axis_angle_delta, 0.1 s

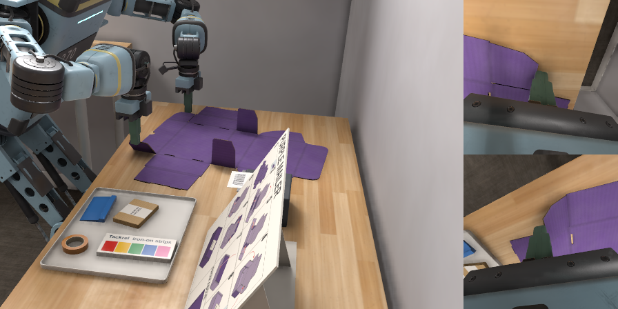R 368 -218 66, 0 -2 -100, 13 99 -2, 0. L 415 163 12, 0 1 -100, 12 99 0, 0. Base. Camera 815 -1403 656, -14 88 -45, 98 18 4

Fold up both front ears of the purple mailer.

right position: 0.5 3.3 1.2; rotation: 0.92 -0.27 0.28 0.9
left position: 0.0 -0.2 -0.2; rotation: -0.83 0.56 -0.05 0.5
base: 0.0 0.0 0.0
